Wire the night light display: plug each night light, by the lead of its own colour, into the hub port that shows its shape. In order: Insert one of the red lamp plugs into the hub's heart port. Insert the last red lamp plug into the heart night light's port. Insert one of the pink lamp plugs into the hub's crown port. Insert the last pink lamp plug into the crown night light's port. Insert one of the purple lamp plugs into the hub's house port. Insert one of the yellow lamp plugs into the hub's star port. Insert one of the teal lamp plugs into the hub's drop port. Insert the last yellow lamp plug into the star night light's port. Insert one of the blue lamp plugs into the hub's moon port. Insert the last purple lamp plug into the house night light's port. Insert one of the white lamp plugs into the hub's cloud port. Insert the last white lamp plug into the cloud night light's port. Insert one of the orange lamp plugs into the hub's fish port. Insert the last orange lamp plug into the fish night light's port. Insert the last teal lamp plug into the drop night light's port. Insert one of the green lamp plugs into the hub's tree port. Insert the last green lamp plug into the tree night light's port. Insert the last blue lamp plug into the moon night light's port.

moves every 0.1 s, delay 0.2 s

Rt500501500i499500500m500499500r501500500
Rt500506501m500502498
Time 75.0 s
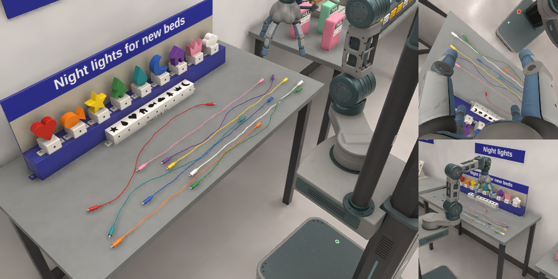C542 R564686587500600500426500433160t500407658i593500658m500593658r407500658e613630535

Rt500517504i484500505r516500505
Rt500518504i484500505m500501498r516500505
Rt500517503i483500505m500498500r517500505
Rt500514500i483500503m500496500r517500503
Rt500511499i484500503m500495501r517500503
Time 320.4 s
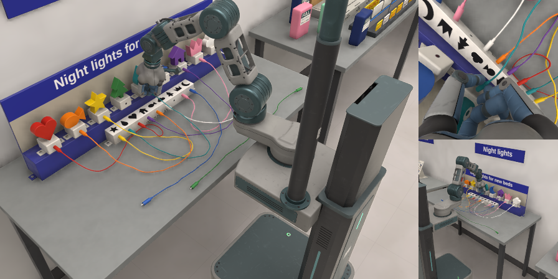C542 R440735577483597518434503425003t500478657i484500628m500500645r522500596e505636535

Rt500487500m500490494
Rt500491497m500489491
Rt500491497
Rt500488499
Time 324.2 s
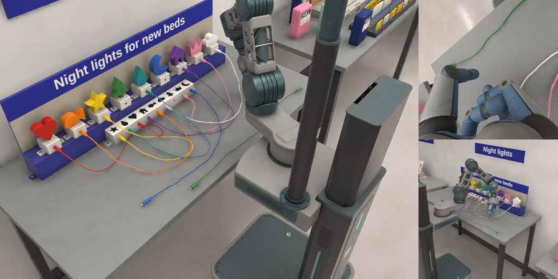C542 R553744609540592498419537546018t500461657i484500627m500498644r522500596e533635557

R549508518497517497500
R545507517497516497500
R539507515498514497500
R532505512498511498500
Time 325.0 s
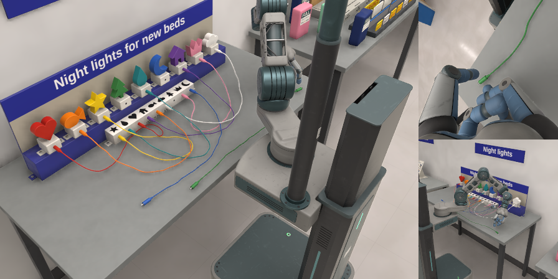C542 R587749620540588473446546571018t500461657i484500627m500498644r522500596e551649584

R501500501
hold
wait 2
R501503499
R502508500
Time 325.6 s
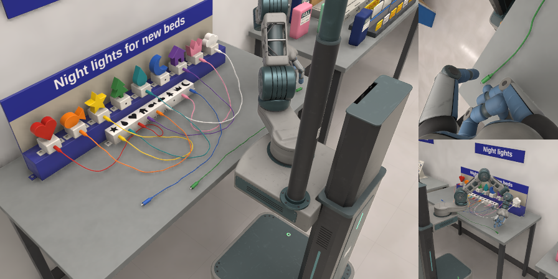C542 R589750621540587473447547571018t500461657i484500627m500498644r522500596e552650586

R503515500500501499500
R503520500
R502521500
R501517500
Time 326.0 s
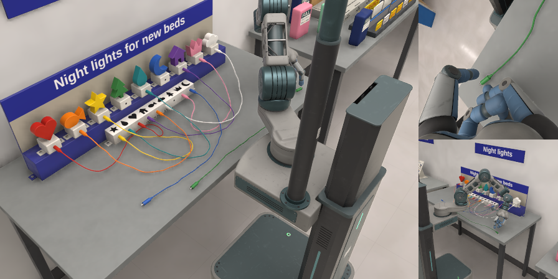C542 R590753620541587472448547571018t500461657i484500627m500498644r522500596e552652587

R500511500
R500507500
R500503500
hold
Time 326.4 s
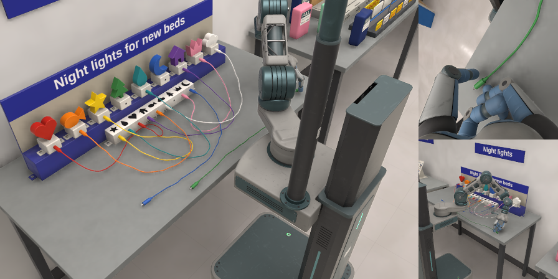C542 R590760620541587472448547571018t500461657i484500627m500498644r522500596e553656590

hold
Rt500511500
Rt500513501
Rt500513500
Rt500510499
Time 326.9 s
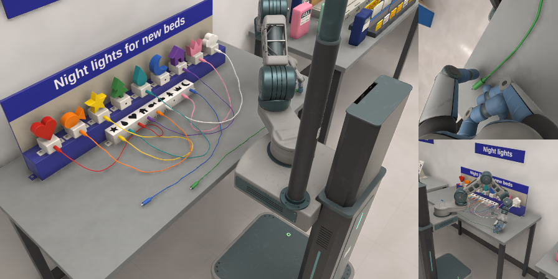C542 R590761620541587472448547571016t500463658i484500627m500498644r522500596e553656590

Rt500509499
Rt500511498
Rt500513497
R500501500t500514495
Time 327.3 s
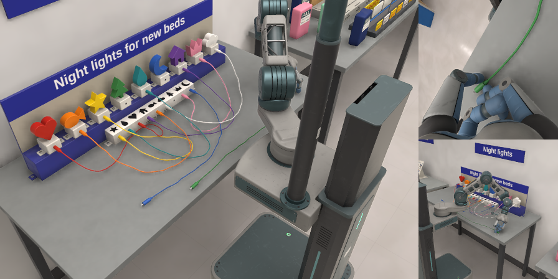C542 R590761620541587472448547571004t500475658i484500627m500498644r522500596e553656590

Rt500515493
Rt500516491
Rt500514491
Rt500513492
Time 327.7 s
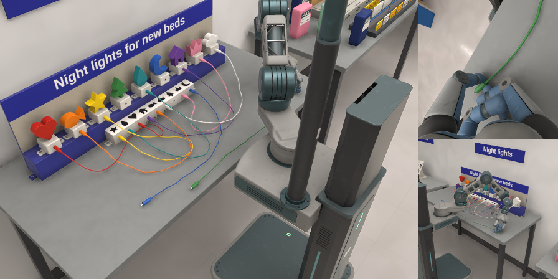C542 R590761620541587472448548571003t500477659i484500627m500499644r522500596e553656590

Rt500512491
Rt500512492
Rt500513493
Rt500513496
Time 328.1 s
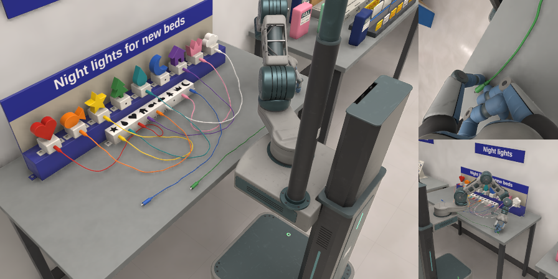C542 R590761620541587472448547571003t500478657i484500628m500500644r522500596e553656590

R500498500t500514498
R500493500
R496485498501497500500
R489476495501493501500
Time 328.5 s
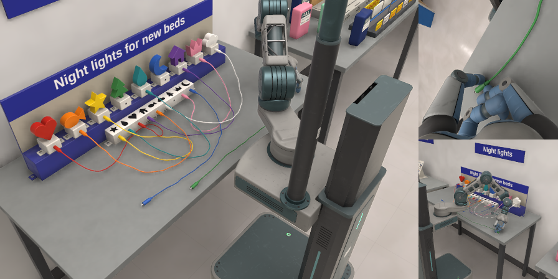C542 R590761620541587472448547571003t500478657i484500628m500500645r522500596e553656590

R477473490502489501500
R465476485502485502500
R457482481502482503500
R454488480501482503500
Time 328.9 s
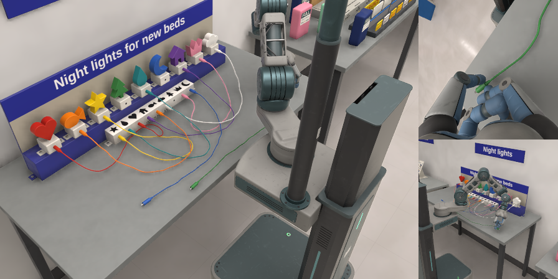C542 R585752619542588478441545567003t500479659i484500628m500501645r522500596e549648582

R453492480501482503500
R453494480501482503500
R453494479501482504500
R454494480501482504500
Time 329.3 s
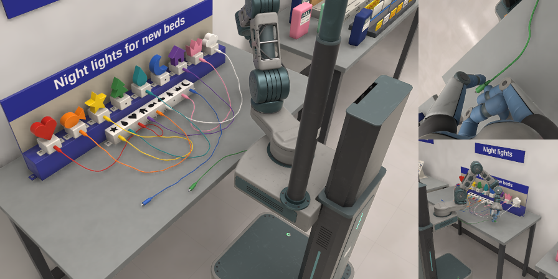C542 R566746611543590493423541549003t500479659i484500628m500501645r522500596e539638566

R455495480501482504500
R454495480500482504500
R454494479500482504500
R454494480500482504500
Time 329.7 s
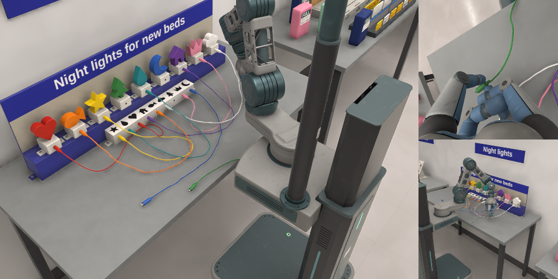C542 R545744603538592506410535527003t500479659i484500628m500501645r522500596e532633552

R455494480500482504500
R455494480499481504500
R455494480499481503500
R455494481499482503500
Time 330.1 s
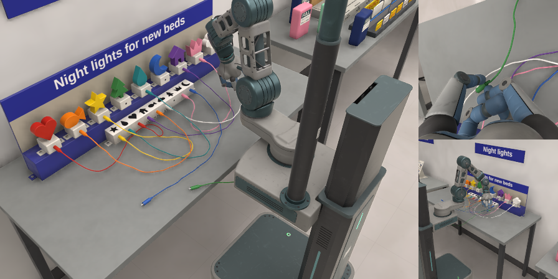C542 R525741595530594516405530502003t500479659i484500628m500501645r522500596e529631539

R455495481498482504500
R455495481498482504500
R456497480498482504500
R455500480498482504500e488500491
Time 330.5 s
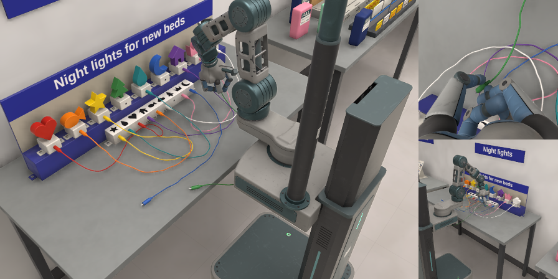C542 R505739587520596522407525475003t500479659i484500628m500501645r522500596e527630532

R457506482498481504500
R463518485498481503500
R469526492498482503500
R474529502497484503500
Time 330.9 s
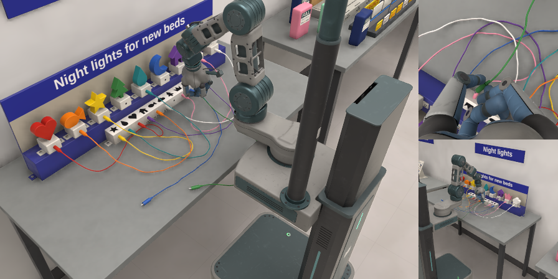C542 R485739579509597523416520449003t500479659i484500628m500501645r522500596e522631529

R478526510498488503500
R481519515499493502500
R485511513499497501500
R490506509500499501500
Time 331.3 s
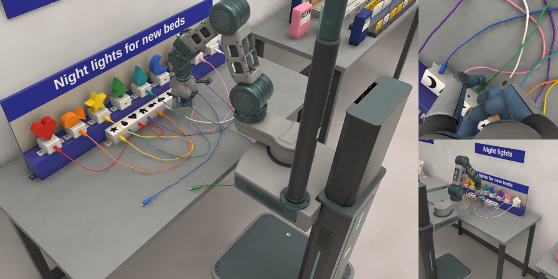C542 R473751579500598521430515431003t500479659i484500629m500501645r522500596e512634536

R495503506
hold
hold
R500499501
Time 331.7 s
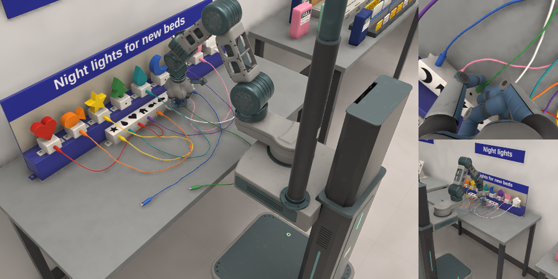C542 R468754583499598520432514428003t500479659i484500629m500501645r522500596e507637540

hold
R500500500
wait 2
R501500502500499499500
R501500504499498499500
R499500504
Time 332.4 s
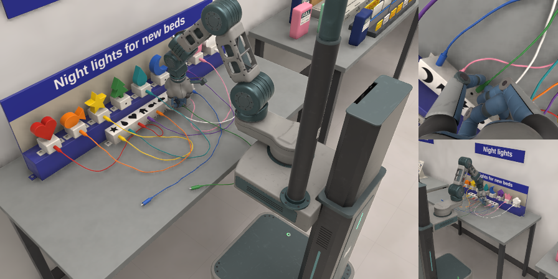C542 R468754584498598521432514428003t500479659i484500629m500501645r522500596e507637541

R498500503
R497500503
R496500504
R496500504
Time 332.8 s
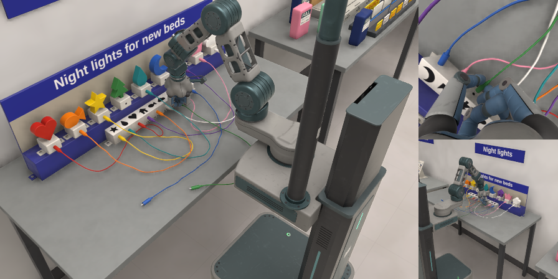C542 R468754585499598520433514427003t500479659i484500629m500501645r522500596e507638542

R497499502
R497499502
R496500503
hold
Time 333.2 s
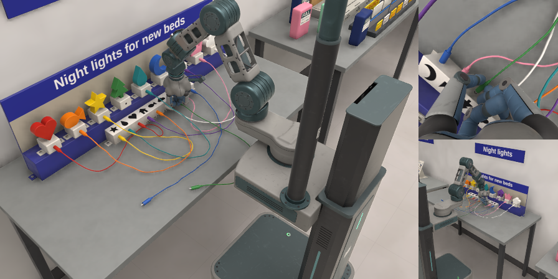C542 R466754586499598520433514427003t500479659i484500629m500501645r522500596e506638543

hold
hold
hold
hold
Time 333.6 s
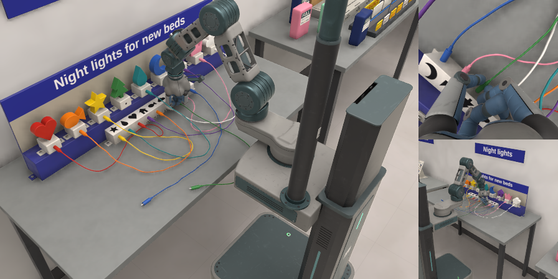C542 R466754587499598520433514427003t500479659i484500629m500501645r522500596e505639543

R498500502
R497500502
R496499503
R496499503
R496499503
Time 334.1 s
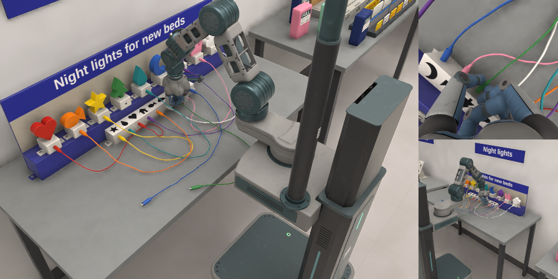C542 R465754587499598520433514427003t500479659i484500629m500501645r522500596e505639543

R497500503
hold
hold
R498500501
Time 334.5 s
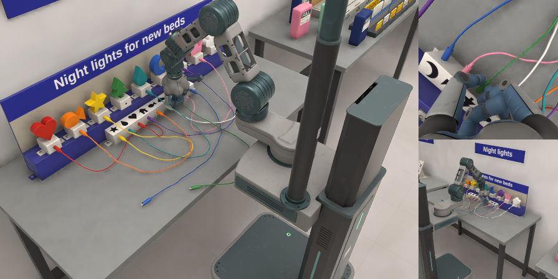C542 R465754588500598519433514427003t500479659i484500629m500501645r522500596e505639544

R500500499
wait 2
Rt500488500m500491496
Rt500491498m500489491
Rt500491497
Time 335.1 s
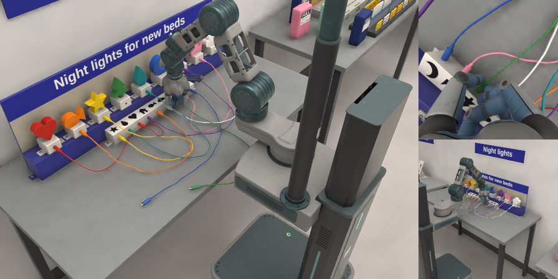C542 R465754588499598520433514427003t500479659i484500629m500501645r522500596e505639543

Rt500490497
Rt500488500
Rt500491501
Rt500496502
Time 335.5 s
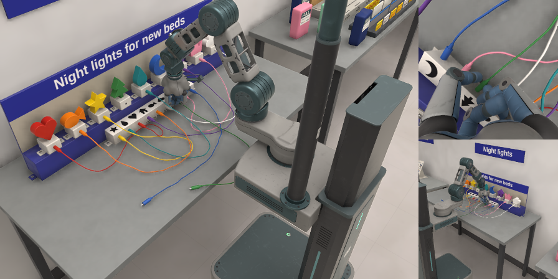C542 R465754587499598520433514427011t500469656i484500627m500498644r522500596e505639543

Rt500500501
hold
hold
R501495497
R502488493
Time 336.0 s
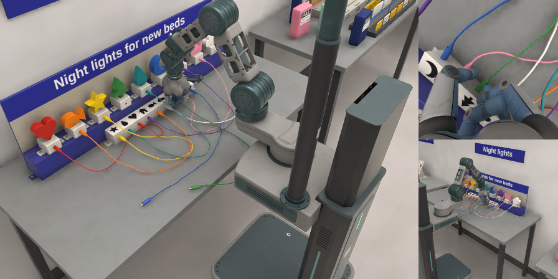C542 R465754587499598520433514427019t500461658i484500627m500498644r522500596e505639543

R502477488500497500500
R503467484499494499500
R505459479498491499500
R507458474498488499500
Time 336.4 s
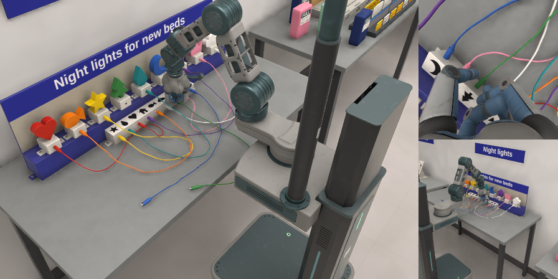C542 R465749585498598520434514426019t500461658i484500627m500498644r522500596e509636540

R510471463498486498500
R512487452498486498500
R512500447498486498500
R513506446498486498500
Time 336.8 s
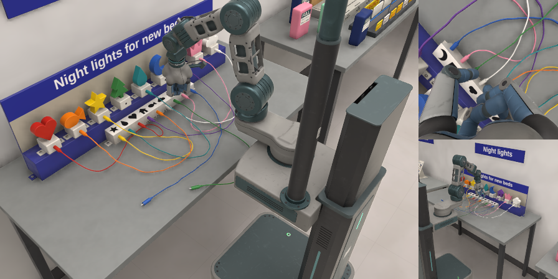C542 R468733573496598518447513416019t500461658i484500627m500498644r522500596e522631529

R513509446498487498500
R513509449498487498500
R510508462498490498500
R506505475499494498500e506501501
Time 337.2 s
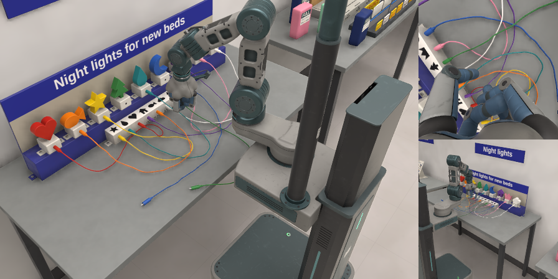C542 R473734550495599515465512407018t500461658i484500627m500498644r522500596e532630519

R504504481499495499500e506500516
R505504482499495499500e506499520
R505503482499495499500e503500516
R505504476499494499500e502500513
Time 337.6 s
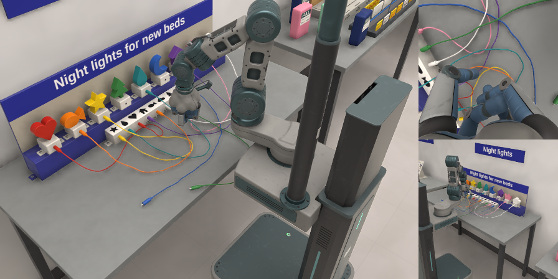C542 R476737536496599514477512403018t500461658i484500627m500498644r522500596e536630519

R509507463498491499500e499499512
R513509453498488498500e494499507
R513510447499486498500e489500500
R512510446499486498500e485500495
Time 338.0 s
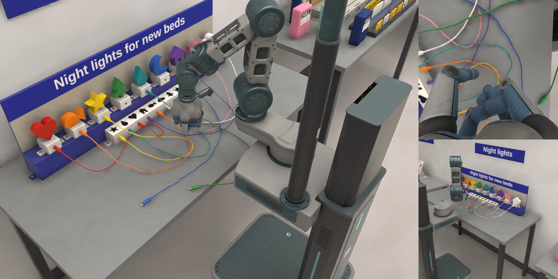C542 R478739525496599512487511402018t500461658i484500627m500498644r522500596e537630525

R513510447498486498500e483501489
R513510450498487498500e483502484
R512509452499488498500e484504481
R511508458499489498500e486505481
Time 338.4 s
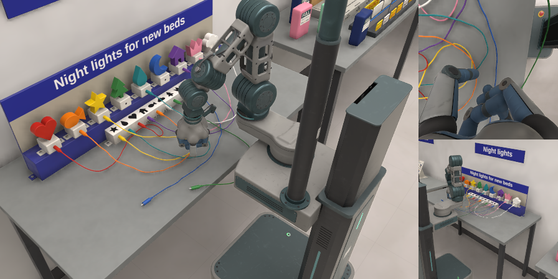C542 R483743503496599510507511401018t500461658i484500627m500498644r522500596e531630523

R509506467499491498500e491504483
R506504475499494499500e494503487
R503503484499496499500e496504491
R502502491e498502495
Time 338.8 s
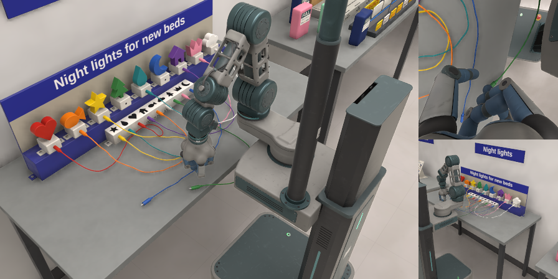C542 R488747484497600509523510403018t500461658i484500627m500498644r522500596e525631515

hold
hold
hold
hold
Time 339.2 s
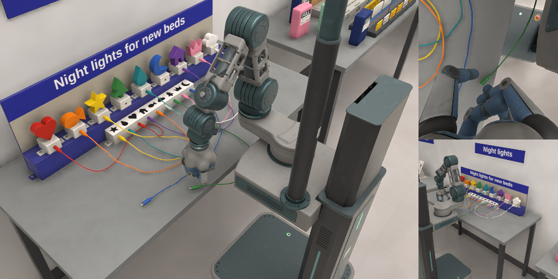C542 R489748479498600509527509404018t500461658i484500627m500498644r522500596e524632512

hold
R500503498500499500500
R500507497
R499513496500498500500
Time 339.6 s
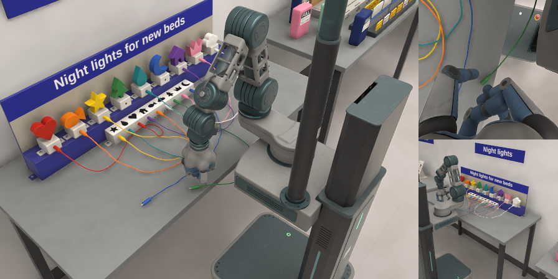C542 R489748479498600509527509404018t500461658i484500627m500498644r522500596e524632512

R499517496500498500500
R500517497500498500500
R500515498
R500510499
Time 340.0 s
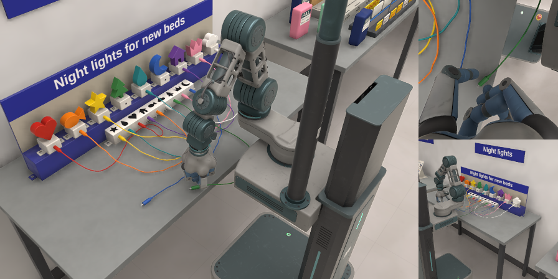C542 R488753478498600509529509405018t500461658i484500627m500498644r522500596e520634508

R500506500
hold
hold
hold
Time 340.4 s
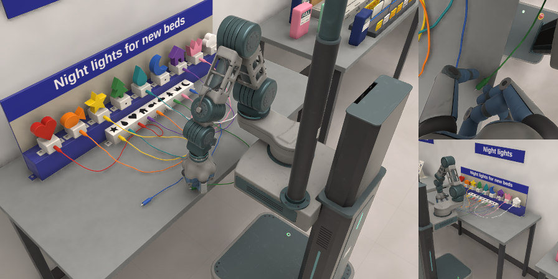C542 R488758477498600509530509405018t500461658i484500627m500498644r522500596e518635505

Rt500512501m500497501
Rm500499502
Rt500513501m500500503
Rt500511499m500502503
Rm500502504
